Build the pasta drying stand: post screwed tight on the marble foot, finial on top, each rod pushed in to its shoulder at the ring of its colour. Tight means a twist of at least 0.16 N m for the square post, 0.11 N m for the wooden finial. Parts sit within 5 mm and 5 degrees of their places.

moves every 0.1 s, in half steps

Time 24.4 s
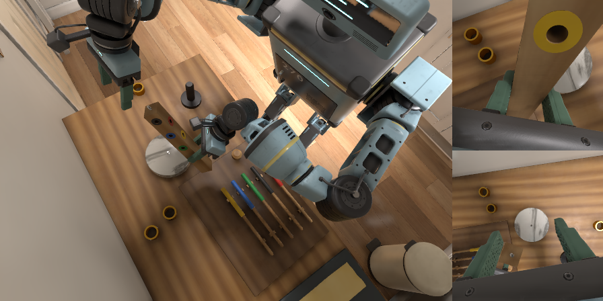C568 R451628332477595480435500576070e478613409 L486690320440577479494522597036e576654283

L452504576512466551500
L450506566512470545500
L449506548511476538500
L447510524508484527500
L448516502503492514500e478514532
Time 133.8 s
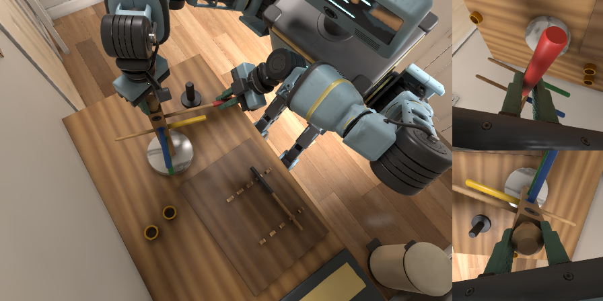C568 R466647336499600498441498420035e473622409 L504665349434575500529525408014e588610290

L426500476e473512510
L422500475500500503500e470516510
L419500475
L419500475
L422500475
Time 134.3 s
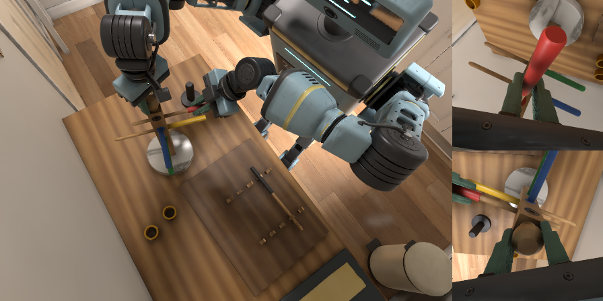C568 R466647336499600498441498420035e473622409 L489665344434575500529526408014e581614293

L427500477
L435498479
L446498484
L457498487
L473498491
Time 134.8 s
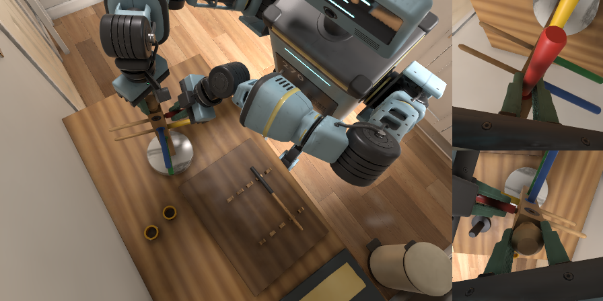C568 R466647336499600498441498420035e473622409 L474665339434575500529525408014e574619297

hold
hold
L491498497500500503508
L496498499500500500510
L501500501
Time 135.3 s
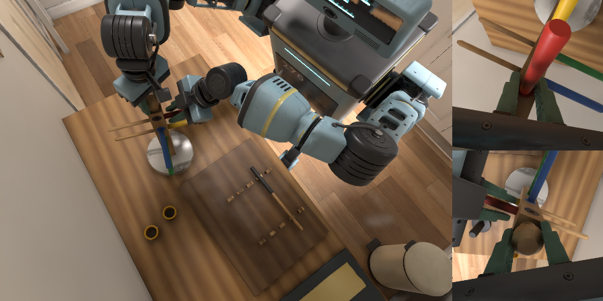C568 R466647336499600498441498420035e473622409 L473665339434575500529525408024e573619297

L510502501500500500508
L518494501500500500500
L527482501
L540466502
L554458499500496500500
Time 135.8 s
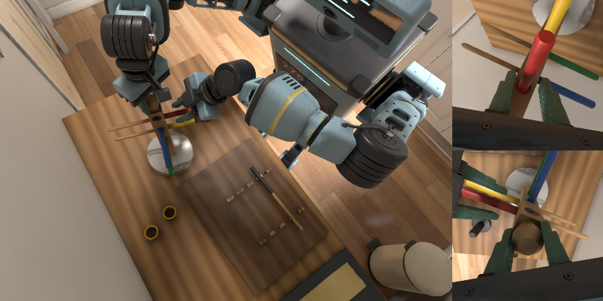C568 R466647336499600498441498419035e473622409 L479661339434575500529525408032e578616294

L562470487499480499500e542458494
L563490475499464499500e538454504
L563508463499450499500
L564518456499442499500
L567524453499438499500
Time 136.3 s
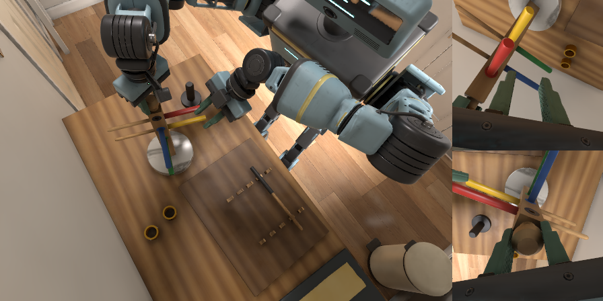C568 R466647336499600498441498419035e473622409 L496659332439575477560525424032e587606295

L570526453499438499500e507488507
L571532455499438499500e499502499
L571540455499438499500e493504502
L570548456499438499500
L573558459499438499500
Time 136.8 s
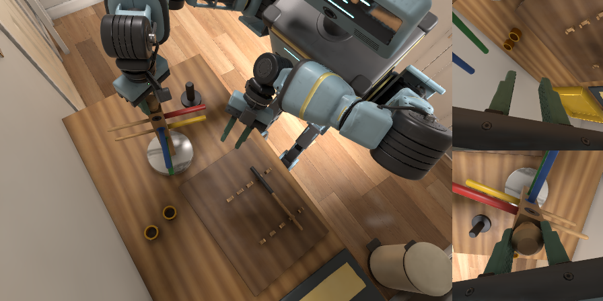C568 R466647336499600498441498419035e473622409 L515669319462575447592524469032e587605296

L573566459497438500500
L574574460499438499500
L576582462500438500500
L576588465500438500500
L573592465499438499500e474546486
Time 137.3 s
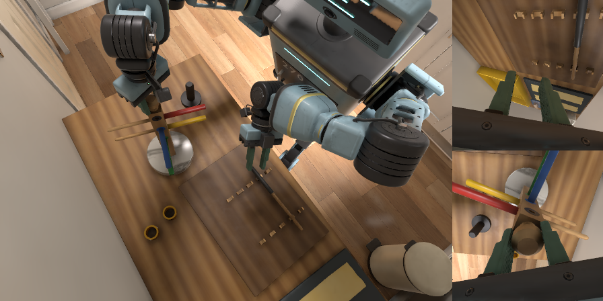C568 R466647336499600498441498419035e473622409 L535690309497575434594524524032e581613294

L570592468500440497500
L559590476503452494500
L544586484505466489500
L525572494507480487500
L511556500508492489500
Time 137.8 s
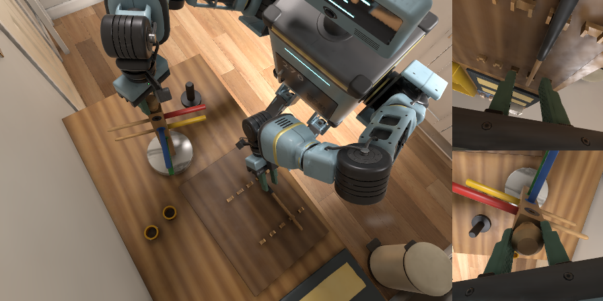C568 R466647336499600498441498419035e473622409 L549714303528576441579516559032e576628289

L504530501507498493500
hold
hold
L499500501
hold
L501510501501500499500
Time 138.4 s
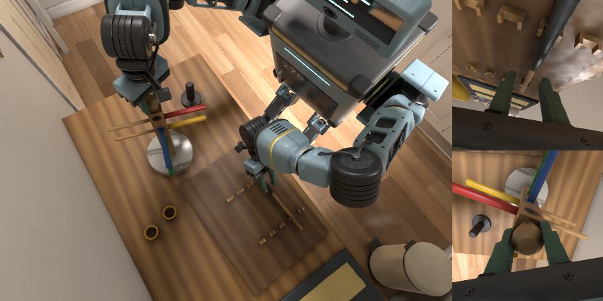C568 R466647336499600498441498419035e473622409 L549718303531576444579512560032e575631288

L504526501506500494500
L504536501505500491500
L503534503504500493500
L503530503504500496500
L501526501
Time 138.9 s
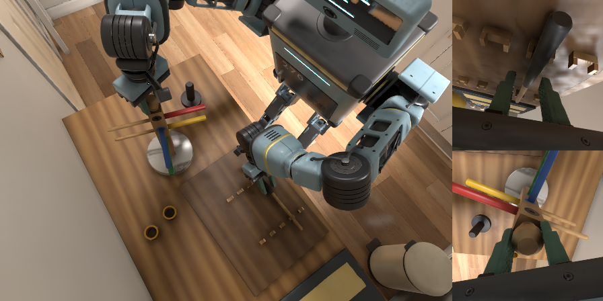C568 R466647336499600498441498419035e473622409 L550726303536577447579505561032e573637288

L500518500
Le494498506
L500502500500500500497
hold
L500502500499500501469
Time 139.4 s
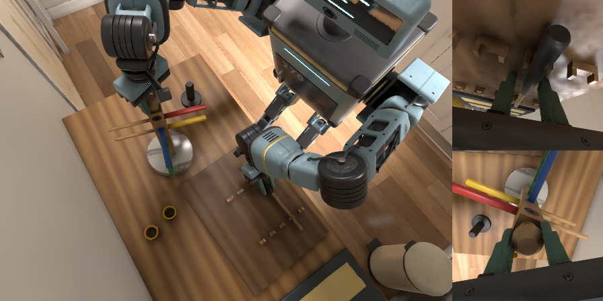C568 R466647336499600498441498419035e473622409 L550728303536577447579504561029e572638289

hold
hold
hold
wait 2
L500472497496500507500
L496444496490500516500
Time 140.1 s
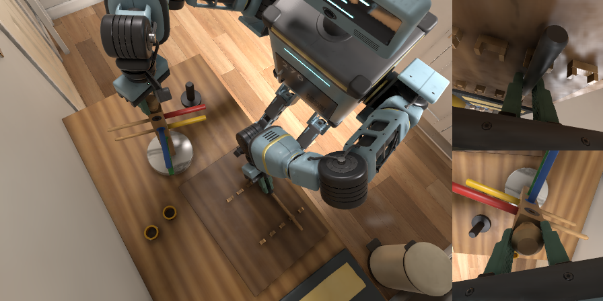C568 R466647336499600498441498419035e473622409 L550726303534577446579508560014e573637289

L490428496493492521500
L483428497503484523500
L472438495523472522500
L462450494537464522500
L456454494543460522500
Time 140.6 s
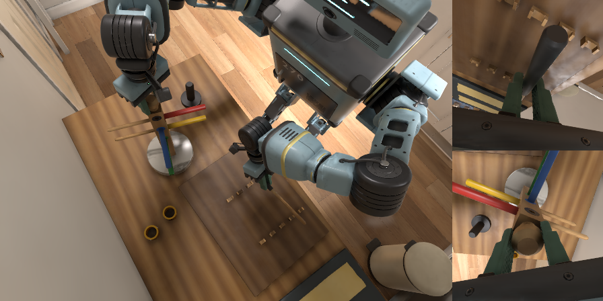C568 R466647336499600498441498419035e473622409 L544709302527588462563514576014e585627282

L455454495544460523500
L453454497544460523500
L452452495544460523500e545510474
L452452495544460523500
L450452494544460523500
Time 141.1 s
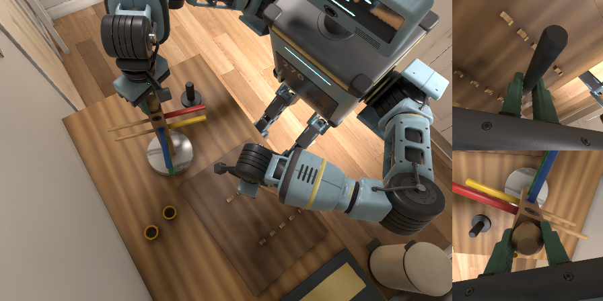C568 R466647336499600498441498419035e473621410 L531695300511599509530488595014e598629274

L450456494546460522500
L448452494544460523500
L449454492544460523500
L449454492544460523500
L449454490546460525500
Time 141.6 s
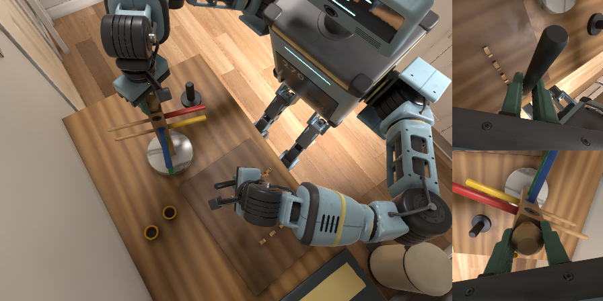C568 R466647336499600498441498419035e473621409 L517683298479585548501451587014e606638269

L447456488546460525500
L447458485544458523500
L447458485544458523500e521530490
L449458484546460522500
L449460481546460522500
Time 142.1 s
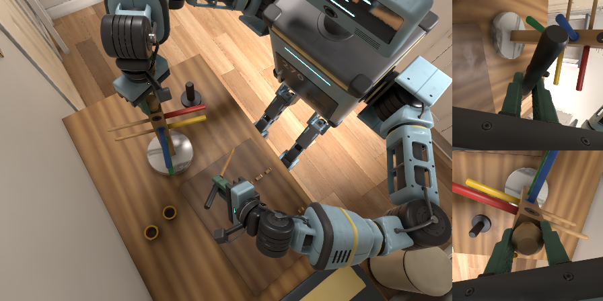C568 R466647336499600498441498419035e473622409 L503672294442552562487418556014e612647266

L447460480544460523500
L450462480544460523500
L451460478546458525500
L451462475544460523500
L450470483536468518500
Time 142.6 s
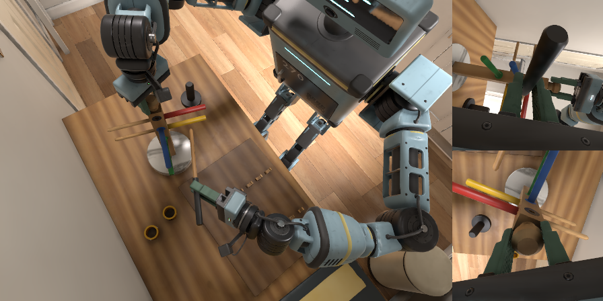C568 R466647336499600498441498419035e473622409 L490661288413512548494401514014e614659266

L449478492526476514500
L449486501514486508500
L455494507507494504500
L473498508
L492500503
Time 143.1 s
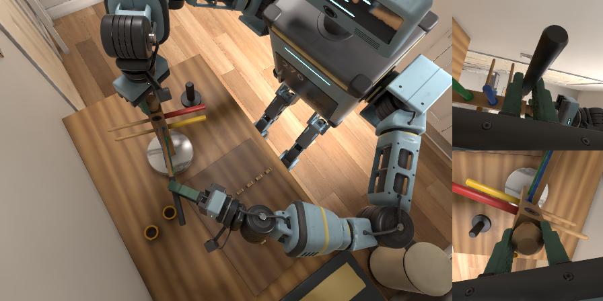C568 R466647336499600498441498419035e473622409 L478658288408500538500400500014e605664268

hold
hold
L499498504
L496496507
L495496511
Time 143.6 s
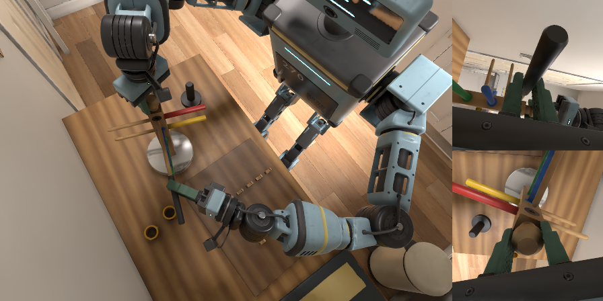C568 R466647336499600498441498419035e473622409 L477658288407500538500400500014e605664268

L497498511
L499500510
L497500509
L497500509
L497500509
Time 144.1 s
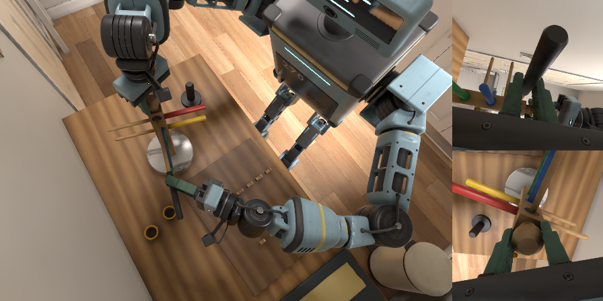C568 R466647336499600498441498419035e473622409 L476657291407500538500400500014e604663268

hold
hold
L493500527
L485500550
L480500570
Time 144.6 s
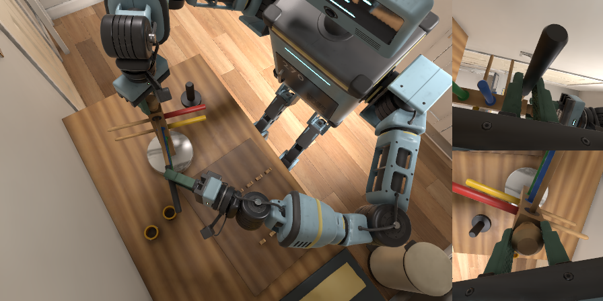C568 R466647336499600498441498419035e473622409 L475657295407500537500400500014e603662269

L476500580
L475502584
L476502585
L476502585
L475502584
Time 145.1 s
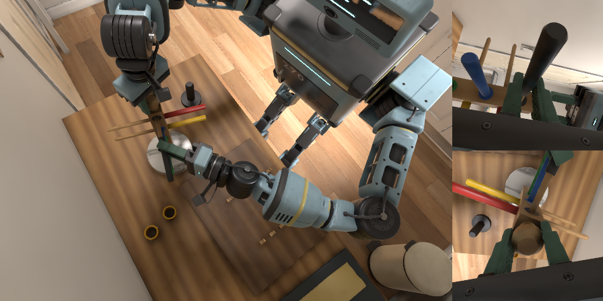C568 R466647337499600498441498419035e473622410 L469657314407499537501400499014e595658272

L477502578
L480504573
L484504560
L488506547
L492506531
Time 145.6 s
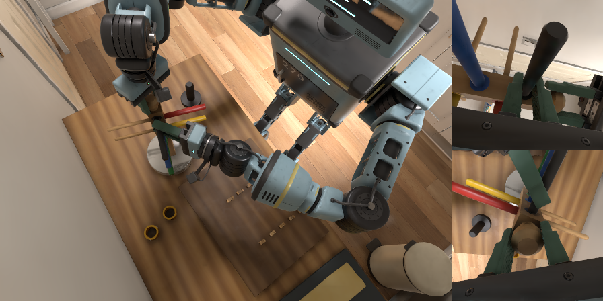C568 R466647337499600498441498420035e473622410 L465657326407499537501400500014e587654276

hold
hold
L496506516500502497504
L497504511499502499510
L499504507
R503500500501498499525 L500502503
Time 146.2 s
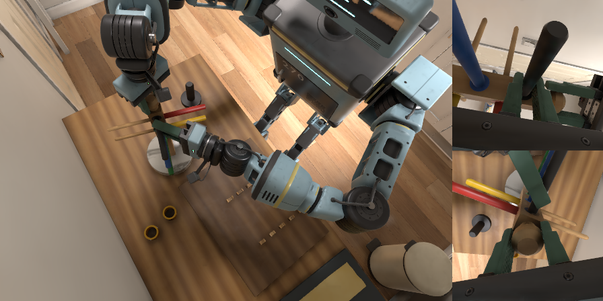C568 R466647337499600498441498420035e473622409 L465657326407499537501400500014e587654276

L500502500500500500500
R501496501 L504500496500498500517
R501478501e510486498 L515498487
R503456503e521464501 L528498480
R513436515e524446512 L550500471
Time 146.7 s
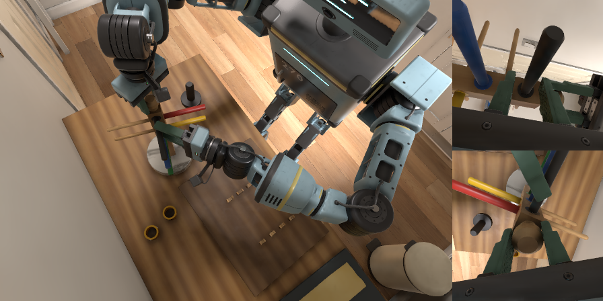C568 R466646336499600500441499419036e475619409 L467657324407499536501400500033e590654274

R527436532e519444532 L570496465499500501504
R545472557500500500500e496468559 L583504452
R557486577e482484582 L585502440500500500506
R560492585e482494585 L589504436
R560492579e489494575 L589498436
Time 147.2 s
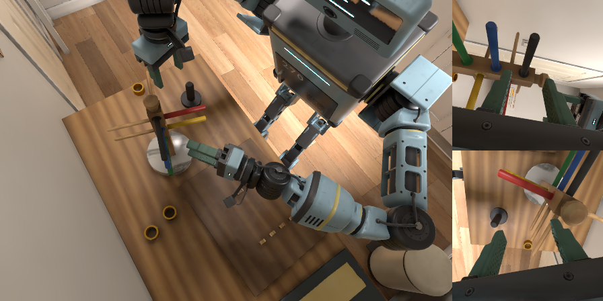C568 R478635352499600498441498419060e475610425 L490657310407499535501400500043e614656265

R548496563 L575502445
R533494543 L552498461
R515500522 L524502478
L506500494500502500503
R500502500
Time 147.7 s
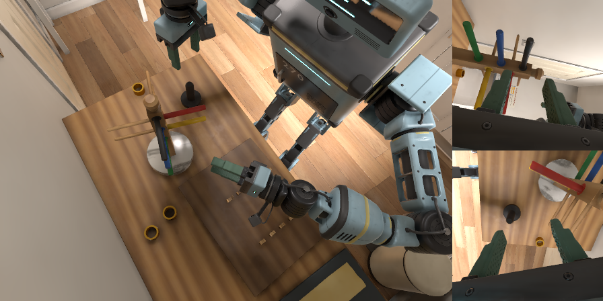C568 R486634363499600498441498419060e474610434 L502657301407499536501400500043e628660264

hold
hold
hold
hold
hold
